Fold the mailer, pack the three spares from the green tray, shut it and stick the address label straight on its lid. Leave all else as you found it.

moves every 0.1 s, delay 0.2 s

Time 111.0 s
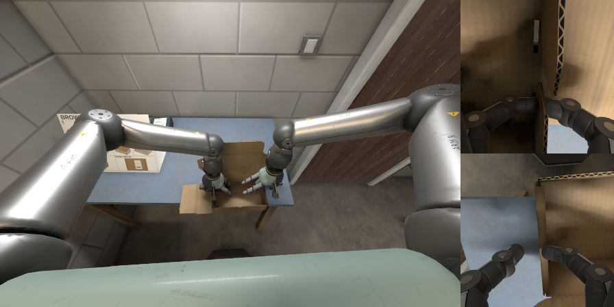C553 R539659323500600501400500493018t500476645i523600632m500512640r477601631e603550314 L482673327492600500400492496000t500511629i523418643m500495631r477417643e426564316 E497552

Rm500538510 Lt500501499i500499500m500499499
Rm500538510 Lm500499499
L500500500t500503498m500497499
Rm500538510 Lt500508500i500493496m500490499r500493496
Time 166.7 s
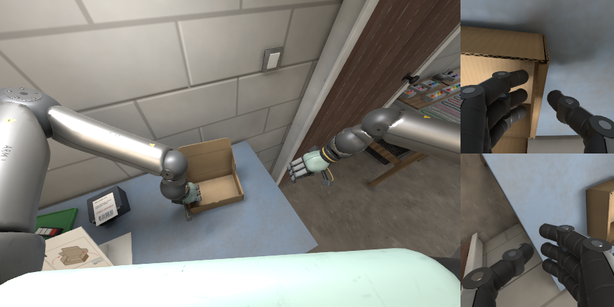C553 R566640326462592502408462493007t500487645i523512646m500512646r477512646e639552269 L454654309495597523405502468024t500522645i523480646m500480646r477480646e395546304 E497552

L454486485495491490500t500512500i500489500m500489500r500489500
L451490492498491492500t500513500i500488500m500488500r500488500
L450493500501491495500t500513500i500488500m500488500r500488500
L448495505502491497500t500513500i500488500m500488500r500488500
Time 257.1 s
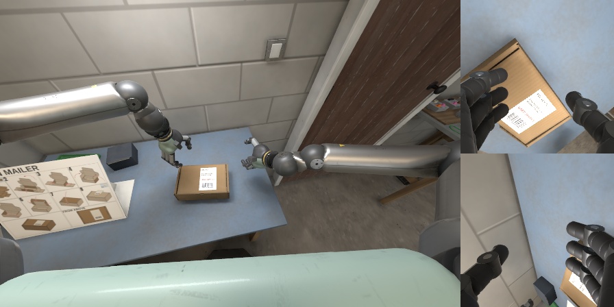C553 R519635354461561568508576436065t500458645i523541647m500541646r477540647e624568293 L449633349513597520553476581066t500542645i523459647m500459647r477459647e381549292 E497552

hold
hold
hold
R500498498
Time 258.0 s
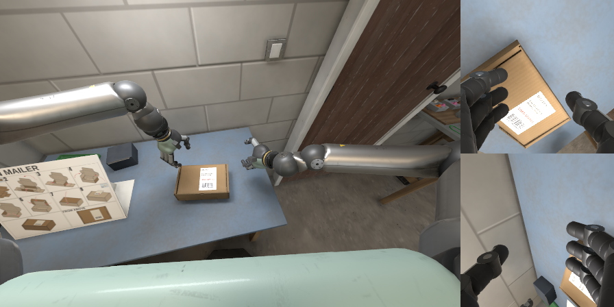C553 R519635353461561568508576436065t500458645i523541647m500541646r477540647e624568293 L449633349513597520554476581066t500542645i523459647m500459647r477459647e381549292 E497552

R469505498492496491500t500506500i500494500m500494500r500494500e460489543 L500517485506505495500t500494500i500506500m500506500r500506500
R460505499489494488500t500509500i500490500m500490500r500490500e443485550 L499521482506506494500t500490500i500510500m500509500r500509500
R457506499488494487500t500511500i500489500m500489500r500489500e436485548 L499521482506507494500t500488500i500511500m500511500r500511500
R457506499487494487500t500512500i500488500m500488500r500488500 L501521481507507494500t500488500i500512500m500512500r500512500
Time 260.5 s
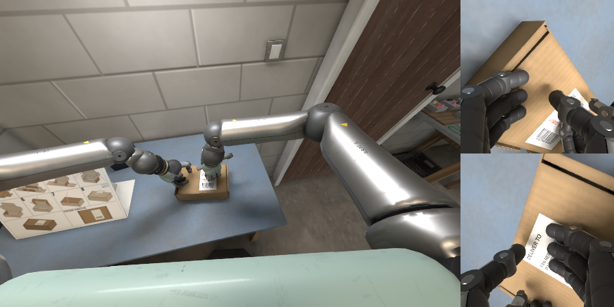C553 R475656341481593533546538419024t500478645i523519646m500519647r477521646e559568323 L450655338531589533562454564024t500522645i523482646m500481646r477481646e368564276 E497552

R502502475i500506501 Li500485504
R502502476i500506501r500503501e495499500 Li500485504m500488503
R501502477e492493501 Li500485504m500488503
R496502484e488491501 Li500484503m500487503r500490502
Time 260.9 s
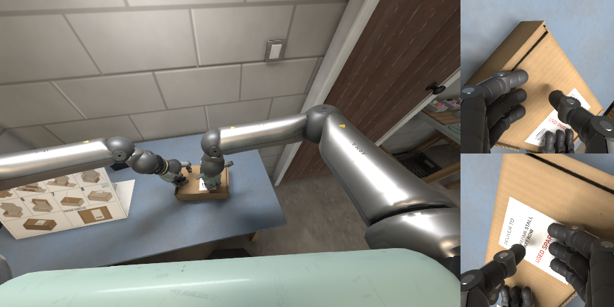C553 R475656332481593533545538419025t500478645i523521646m500521647r477522647e557568323 L450655338531589533562454564025t500522645i523481646m500480646r477480646e368564276 E497552

R491502493e485492500
R488502502 Li500484503
R489502509i500504502r500502501 L499510497i500484503m500487503
R493502516 Li500484503
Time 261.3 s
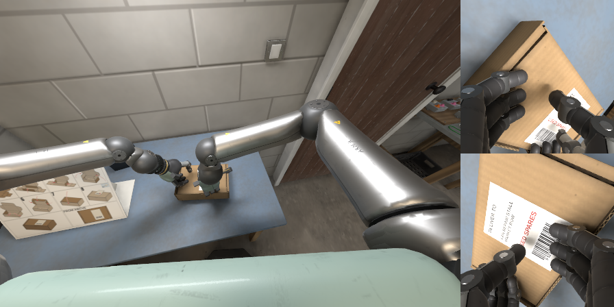C553 R473656327482593533546538419026t500478645i523522646m500522647r477522647e552565324 L450655338531589534562454564025t500522645i523480646m500479646r477479646e368564277 E497552

R498502522i500502502m500502501
R500503525m500501501r500500501 Li500483504r500491503
R501503525i500502501r500499500
R501503525i500502501m500500501 Lm500487503
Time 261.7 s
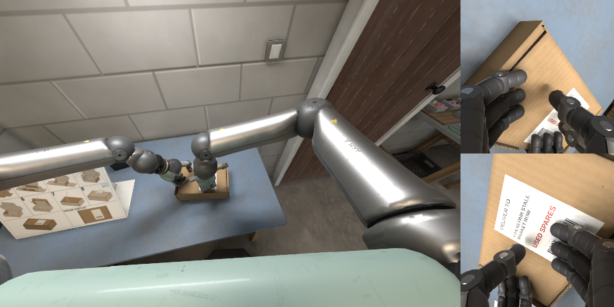C553 R470655334482593532546537419028t500478645i523523647m500523647r477523647e552564324 L451655338531589534562454564026t500522645i523480646m500479646r477479646e368564277 E497552

R501504526i500502501
R500504526
R501503525 Li500483503
R501501523 Lr500491502
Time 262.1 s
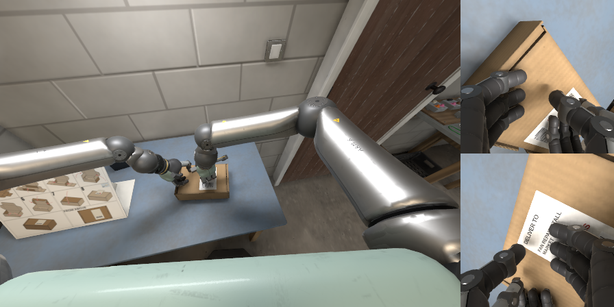C553 R470655344482593532546537419026t500478645i523521647m500521647r477522647e552564324 L451655339531589534562454564026t500522645i523479647m500479647r477478647e368564277 E497552

R502497519
R502489511i500502501m500502500r500500499 Li500482503
R503481503t500498500i500502500m500502499r500501499 L498509496
R511475497t500494500i500503499m500504499r500505499 L497500495
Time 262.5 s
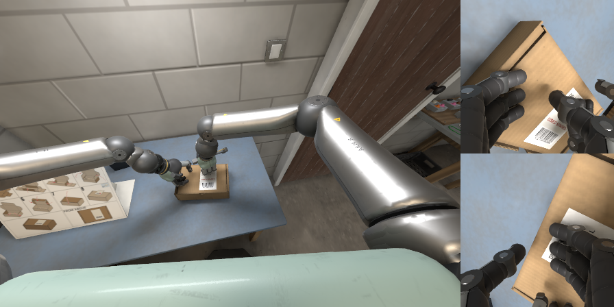C553 R470653352482593532546537419027t500478645i523523648m500523648r477522647e553562324 L451654338531589533562454564026t500522645i523479646m500479647r477478647e368564276 E497552

R519473493t500491500i500506499m500507499r500508500 L495489495t500502500i500481503m500486503r500490502
R526473489t500489500i500509499m500510500r500511500 L493477495t500505500i500480502m500484502r500489501
R532474486t500488500i500511499m500511500r500512500 L492468497t500509500i500482499m500492499r500496499
R537479483t500487500i500512500m500512500r500512500e534484498 L488464498t500511500i500497498m500499498r500497498
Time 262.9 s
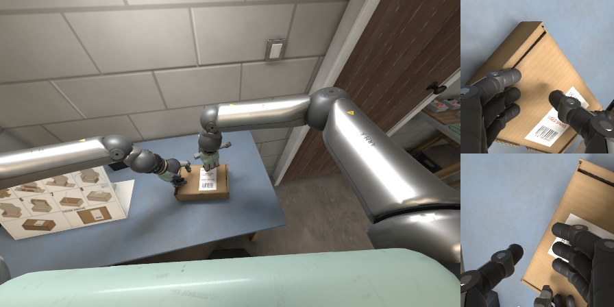C553 R475644350481593533546538419037t500472645i523527647m500527646r477527646e562555324 L449651336531589532562455565038t500523645i523466649m500468649r477470649e367561273 E497552

R541485481i500509500m500509500r500509500 L483464499t500512500i500503498m500500497r500496498
R542488480i500506500e536483493 L480469500t500513500i500503498m500497498r500493499
R541489481e534480491 L480476501t500510500m500495499r500492500
R537489482e535483489 L487485500r500495500
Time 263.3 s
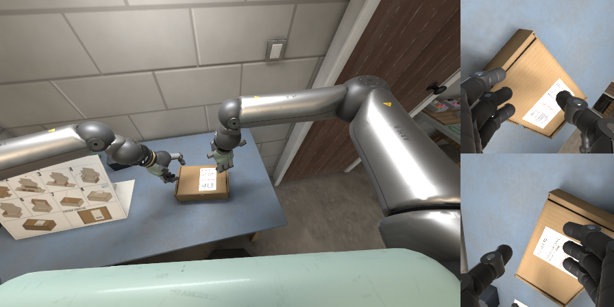C553 R491636343481593533545538419061t500460645i523539647m500539647r477539646e578549322 L443637336531589533562455564052t500534645i523459647m500464647r477465647e362555266 E497552

R531491484
R520496490
hold
L500500500t500501500
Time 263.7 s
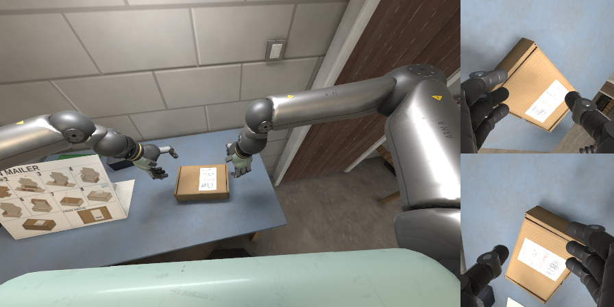C553 R506631336481593533545538419064t500458645i523541646m500540647r477540646e590544318 L438631336531589533562455564064t500542645i523459646m500460647r477459647e361554264 E497552

hold
hold
hold
R502499499 L502499499
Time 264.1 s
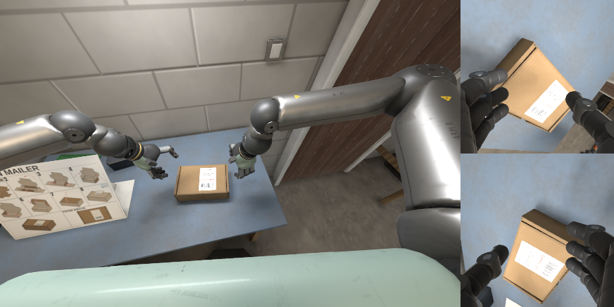C553 R507632336482593532546537419065t500458645i523541646m500540647r477540646e590544318 L438632336531589533562455565065t500542645i523459646m500460647r477459647e361554263 E497552

hold
R502500500 L502500499
hold
hold
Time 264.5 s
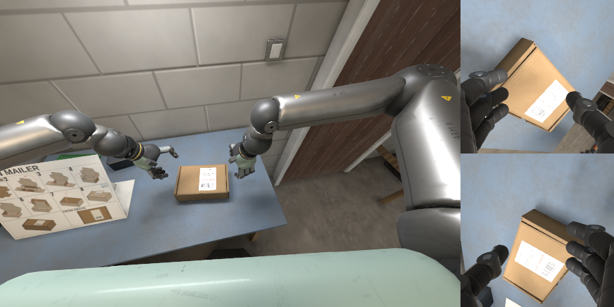C553 R507631336481593532546537419065t500458645i523541646m500540647r477540646e590544318 L438632337531589533562455565065t500542645i523459646m500460647r477459647e361554264 E497552

hold
hold
hold
hold
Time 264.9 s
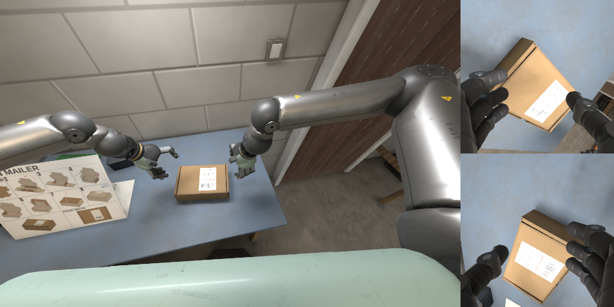C553 R507632336482593532546537419065t500458645i523541646m500540647r477540646e590544318 L438632336531589533562455565065t500542645i523459646m500460647r477459647e361554264 E497552

hold
hold
hold
hold
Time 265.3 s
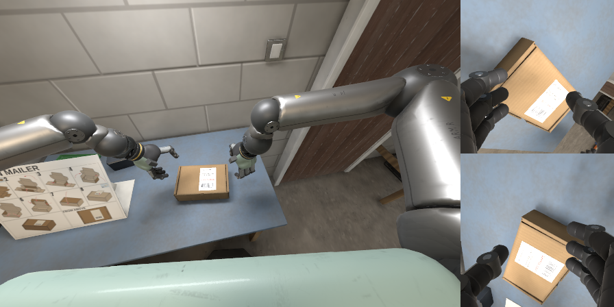C553 R507632336482593532546537419065t500458645i523541646m500540647r477540646e590544318 L438632336531589533562455565065t500542645i523459646m500460647r477459647e361554264 E497552

done
